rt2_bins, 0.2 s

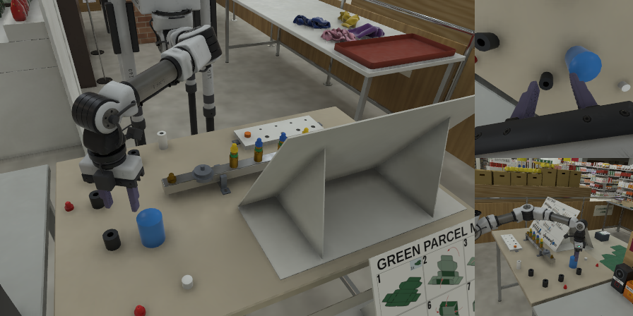R 829 -282 957, 0 1 -100, 53 85 0, 50. Base. Camera 1413 -266 1482, -73 32 -60, 39 92 2

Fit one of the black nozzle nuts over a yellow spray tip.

0 135 110 111 128 128 183 138 128 128 128
